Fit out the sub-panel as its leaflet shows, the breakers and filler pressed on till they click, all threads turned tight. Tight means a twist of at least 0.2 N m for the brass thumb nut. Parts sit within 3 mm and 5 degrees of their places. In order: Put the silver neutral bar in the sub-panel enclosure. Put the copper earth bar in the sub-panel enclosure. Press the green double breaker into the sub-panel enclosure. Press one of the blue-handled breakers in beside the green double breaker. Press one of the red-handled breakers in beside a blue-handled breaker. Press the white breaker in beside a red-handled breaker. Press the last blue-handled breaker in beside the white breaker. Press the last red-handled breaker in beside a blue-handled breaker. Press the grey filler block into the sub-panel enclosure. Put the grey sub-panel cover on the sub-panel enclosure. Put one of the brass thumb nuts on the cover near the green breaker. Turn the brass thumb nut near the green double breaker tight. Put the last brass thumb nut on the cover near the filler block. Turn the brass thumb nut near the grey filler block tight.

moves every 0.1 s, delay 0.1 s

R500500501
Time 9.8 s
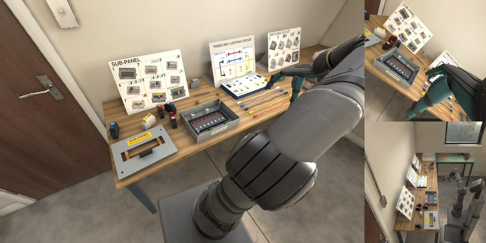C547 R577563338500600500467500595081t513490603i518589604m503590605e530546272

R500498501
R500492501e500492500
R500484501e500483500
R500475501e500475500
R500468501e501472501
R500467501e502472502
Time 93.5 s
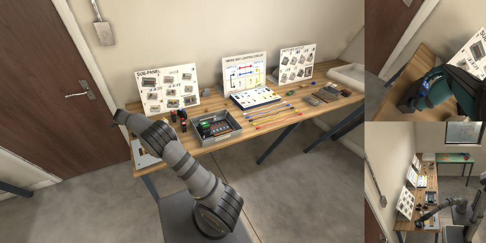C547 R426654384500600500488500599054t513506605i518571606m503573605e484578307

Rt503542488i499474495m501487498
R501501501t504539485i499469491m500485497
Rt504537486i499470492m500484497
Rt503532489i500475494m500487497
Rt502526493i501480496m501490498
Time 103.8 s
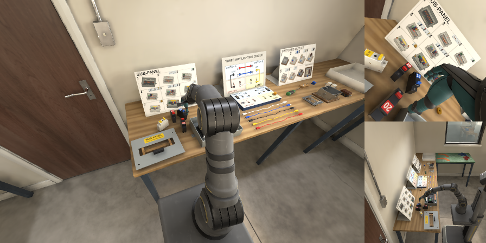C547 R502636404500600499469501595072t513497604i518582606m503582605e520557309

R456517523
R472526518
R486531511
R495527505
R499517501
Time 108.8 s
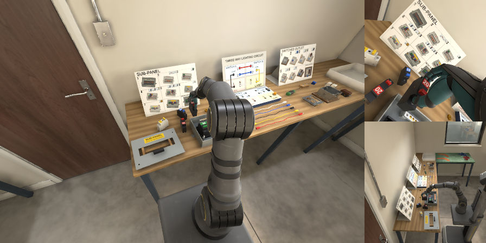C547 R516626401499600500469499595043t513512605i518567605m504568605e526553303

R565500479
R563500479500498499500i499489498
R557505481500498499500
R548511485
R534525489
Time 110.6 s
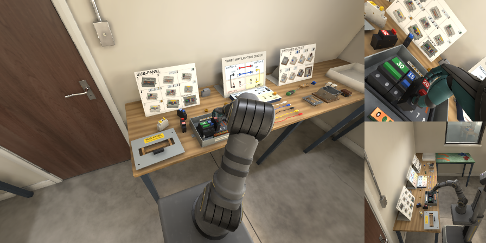C547 R551646389500600500466500594043t513512605i517567605m503567606e539555305

R494501499
R494502499
R495503499500499500500
R497505500
R499506500
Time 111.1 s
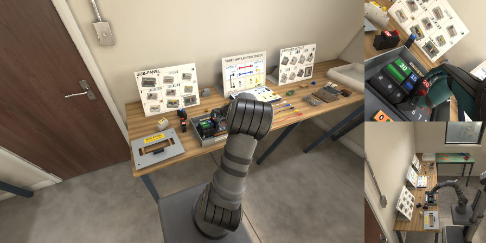C547 R549646389501600499465501594043t513512605i517567605m503567606e539555305

R500507500
R500507500
R500507500
R500506501
R500506500
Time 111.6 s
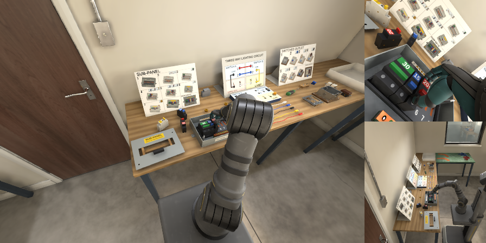C547 R549649389501600499464501593043t513512605i517567605m503567606e539556306

R500505500
hold
hold
hold
R500506500t501513498i500492499m500494498
R500509500t500505500i500497500m500498500
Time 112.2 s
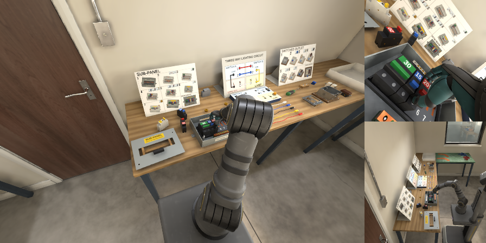C547 R549651389501600500464501593043t513512605i517567605m503567606e540557307

R500511500t500499500i500501500m500501500
R500512500t500499500i500502500m500502501
R500513501t500498500i500503500m500503500
R501513501t500498500i500504500m500504501
Rt500496500i500505500m500506501
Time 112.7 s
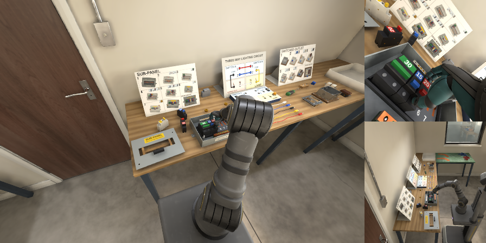C547 R549652389501600500464500593045t513510604i518567605m503567605e540557308

Ri500506500m500506501
R500513500t499495500i499507500m500507501
Ri499508501m500508502
Rt499494501i499508501m500509502
Rt499493501i499509501m500509502
Rt499493501i499510501m500510502
R500513501t499489500i500513500m499513501
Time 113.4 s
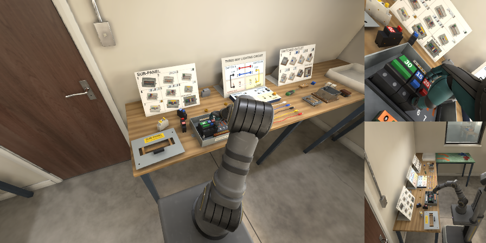C547 R549651390501600501464500593047t513510604i517569605m504570605e541557309

R500512501t499482499i500520498m499519500
R500507501t499479497i500524496m499521498
R500498502t500486498i500525495m500518498
R500483503t501500500i500522494m500500499
R500460500t500506501i501499500m501492500
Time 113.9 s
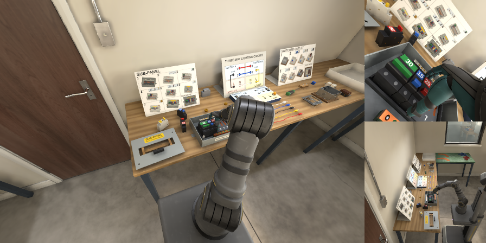C547 R549653389500600500464500593081t512491603i517589604m503591604e541557308

R500454499t500506501i501489503m500490501
R500461500i500488504
R500474500i500492502
R500485500m500499500
hold
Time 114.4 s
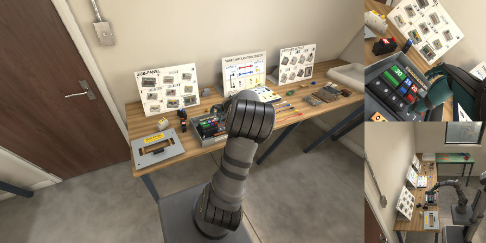C547 R549638389501600500464501593073t512497604i518583605m503582605e537553302

hold
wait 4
R499501501
hold
hold
R500501500
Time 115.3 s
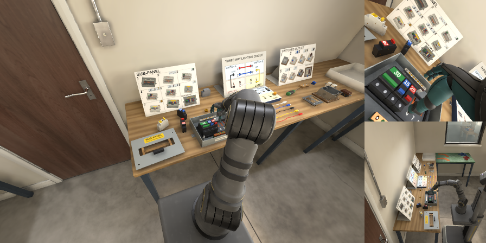C547 R549636389501600499464501593073t513497604i518581605m503582605e536553301

hold
hold
hold
B503503501
B512511502
B523522504
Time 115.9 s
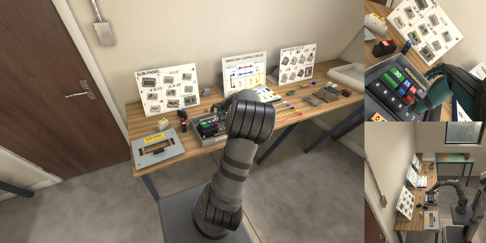C547 R549637389501600499464501593073t513497604i518581605m503582605e536553301

B530528506
B530527506
B521519504
hold
hold
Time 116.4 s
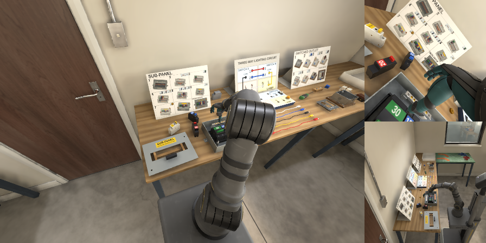C547 R549637388501600499464501593073t513497604i518581605m503582605e538553300

hold
hold
hold
R491499500500491500500
R482499499500481500500
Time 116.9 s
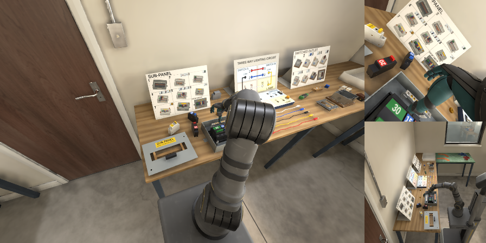C547 R549637389501600499464501593073t513497604i518581605m503582605e537553301

R467498499500467500500
R456497498500456500500
R449496498499449500500
R446496498499446500500
R445497498499445500500
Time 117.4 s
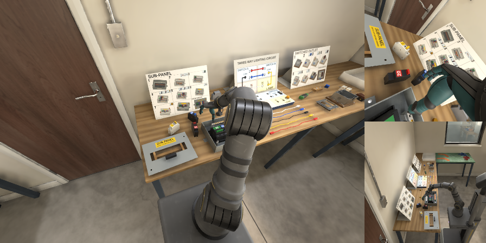C547 R534636388502600500422502562073t513497604i518581605m503582605e537555305

R445497497500445500500
R445497497500445500500
R445497497500445500500
R445497497499445500500
R446497497499446500500
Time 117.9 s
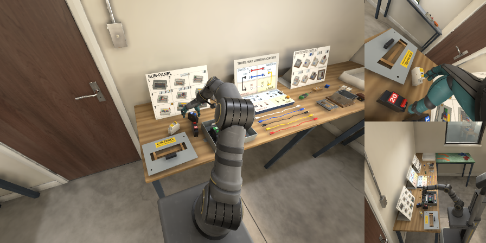C547 R513634387502600501400502496073t513497604i518581605m503582605e535563316

R447497497499449500500
R449500497500455500500
R455509498500468500500
R463519498500481501500
R476527499499491501500
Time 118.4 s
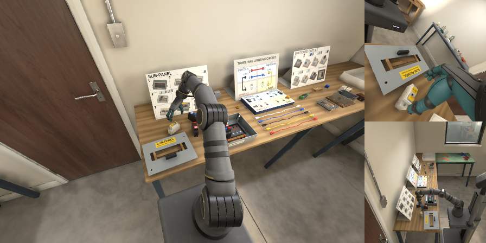C547 R492634386502600502425502434073t513497604i518581605m503582605e525578329

R488530499499497502500
R495523500
hold
hold
hold
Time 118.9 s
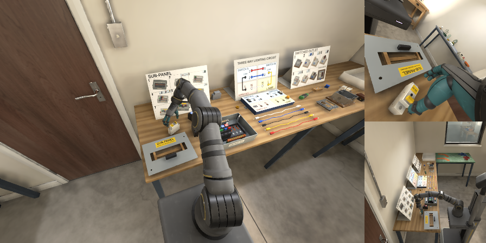C547 R485644385500600500430500428073t513497604i518581605m503582605e522584332

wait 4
R501499500
hold
hold
R503503500
R505508501499501500500
R506517501
R506524502
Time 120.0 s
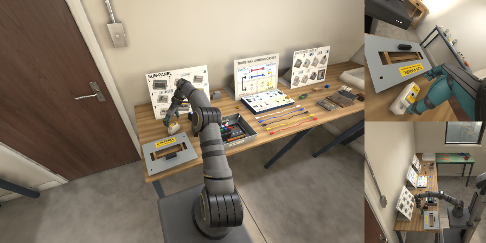C547 R486645385500600500430500428073t513497604i518581605m503582605e522584332

R504525501500501500500
R503522501
R501514500
hold
hold
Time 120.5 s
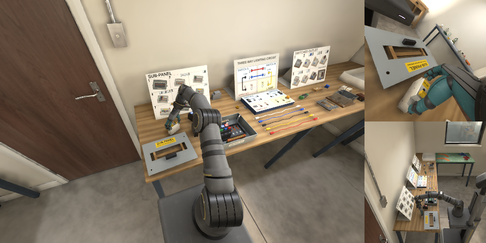C547 R488654386500600500429500429073t513497604i518581605m503582605e523588333

hold
hold
Rt500507500i500494500m500494500
Rt500513500i500489500m500488500
Rt500513500i500488500m500488500
Rt500508500i500493500
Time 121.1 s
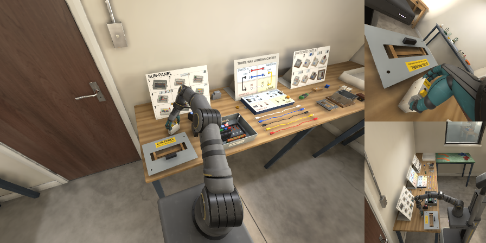C547 R487655386500600500429500429062t513502604i518576605m503577605e523588333

Rt501514500i500493500m500497500
Rt502531495i499483499m501491499
Rt504543487i499474495m501487497
Rt503541487i499477495m501483496
Rt503543484i500475493m501475494
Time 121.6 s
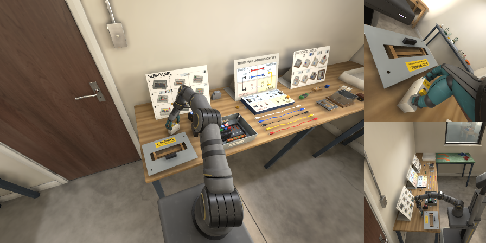C547 R487654386500600500429500429047t514511605i517566606m503576606e523588333

Rm501474494
Rt503540485i500477493m500475494
Rt502535489i499481495m500480496
Rt501528493i499486497m500483497
Rt500523495i500489498m500485498
